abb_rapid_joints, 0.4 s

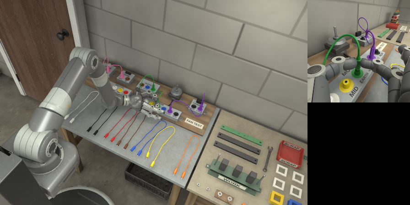R joints -10 73 -6 95 89 -82 105, 719 -184 84, 57 -80 -17, -81 -58 0, 5, tips 0 -16 158, 30 96 176, 0 12 161, -30 95 176. Torso joints 845. Base. Camera -219 -559 1289, 59 25 -77, 46 -89 6
MoveAbsJ [-9.6,72.8,-6.1,95.3,88.8,-82.3,105.0], vmax, fine, tool0;
g_MoveTo 5.3;
Set_thumb [0.0,-16.1,158.4];
Set_index [30.3,95.7,175.5];
Set_middle [0.0,12.4,161.0];
Set_ring [-30.3,94.6,176.3];
Set_torso [844.7];
Set_base [0.0,0.0,0.0];

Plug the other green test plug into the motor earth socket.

MoveAbsJ [-9.8,73.8,-6.0,94.7,89.0,-82.3,105.2], vmax, fine, tool0;
g_MoveTo 0.0;
Set_thumb [0.0,4.0,144.4];
Set_index [30.3,95.8,176.4];
Set_middle [0.0,-18.1,137.5];
Set_ring [-30.3,95.3,175.9];
Set_base [-0.1,0.0,0.0];
